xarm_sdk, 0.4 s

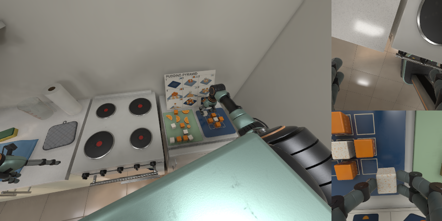R 448 -517 88, 1 1 -100, 25 97 1, 27, tips 0 -22 145, 12 21 146, -12 22 146. L 419 456 245, 0 0 -100, 0 -100 0, 126, tips 0 75 145, 12 -74 147, -12 -74 147. Base. Head -24 54. Camera 120 -31 790, 54 -24 -81, -41 -91 0
right.set_servo_cartesian([448.0, -516.8, 87.8, 179.6, 0.2, 165.4])
right.set_gripper_position(182)
right.move_thumb(0.0, -22.4, 145.2)
right.move_index(11.5, 21.4, 146.3)
right.move_middle(-11.5, 22.1, 146.2)
left.set_servo_cartesian([419.0, 456.3, 244.7, 180.0, 0.1, 0.0])
left.set_gripper_position(850)
left.move_thumb(0.0, 75.1, 145.4)
left.move_index(11.5, -74.1, 146.5)
left.move_middle(-11.5, -74.1, 146.5)
base.move(0.0, 0.0, 0.0)
head.move(-24.0, 53.7)

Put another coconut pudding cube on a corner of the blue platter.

right.set_servo_cartesian([437.6, -538.6, 83.4, 179.6, 0.2, 165.1])
right.set_gripper_position(83)
right.move_thumb(0.0, -20.2, 144.0)
right.move_index(11.5, 18.8, 145.6)
right.move_middle(-11.5, 20.6, 145.9)
left.set_servo_cartesian([419.3, 456.5, 244.5, 179.9, 0.0, 0.0])
base.move(-0.1, 0.0, 0.0)
